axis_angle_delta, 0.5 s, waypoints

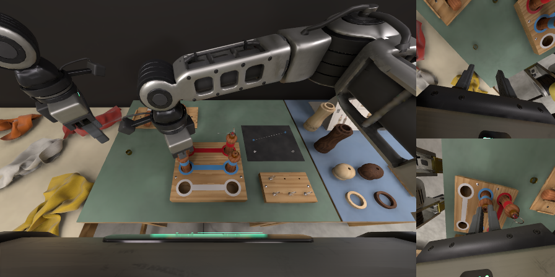R 305 76 147, 0 0 -100, 90 44 0, 12. L 339 290 196, 0 0 -100, -77 -64 0, 50. Base. Head 0 55. Camera 111 -1 486, 58 0 -82, 0 -100 0

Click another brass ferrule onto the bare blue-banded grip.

right position: 0.0 0.0 0.3; rotation: 0.43 0.90 0.00 0.4; gripper: 2.8
left position: 0.1 0.0 0.1; rotation: -0.71 0.70 0.13 0.1
